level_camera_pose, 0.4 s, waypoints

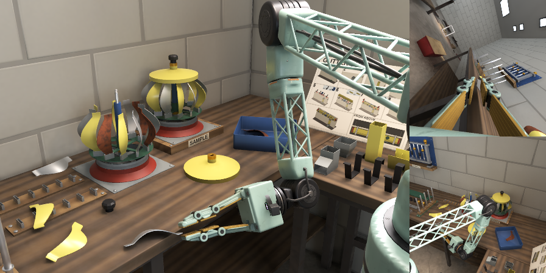R -40 580 814, -88 2 -47, -25 -86 44, 19. Base. Camera 1371, 0 38 92, 100 1 0
R490645454412502453475414544019 B500500500

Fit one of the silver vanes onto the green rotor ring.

R487646452411502454475414544019
